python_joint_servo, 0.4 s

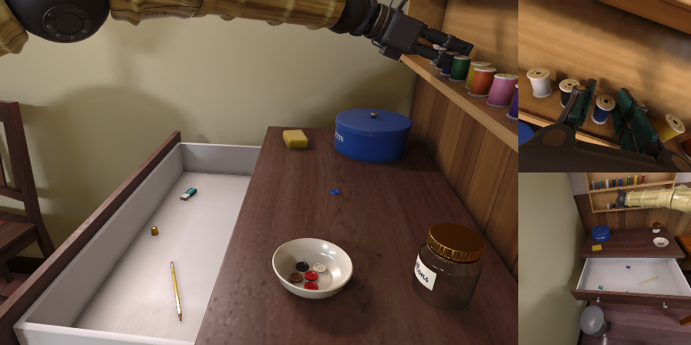R joints 113 22 34 38 73 41 78, 1180 -547 1151, 73 -59 -34, -63 -78 0, 39. Torso joints 550. Camera 437 -906 1260, 54 71 -45, 80 -61 0
arm.servo_j([1.980, 0.382, 0.588, 0.660, 1.270, 0.718, 1.354])
arm.gripper.move(0.039)
torso.move(0.550)

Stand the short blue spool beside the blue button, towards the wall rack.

arm.servo_j([1.974, 0.379, 0.585, 0.651, 1.262, 0.711, 1.358])
arm.gripper.move(0.023)
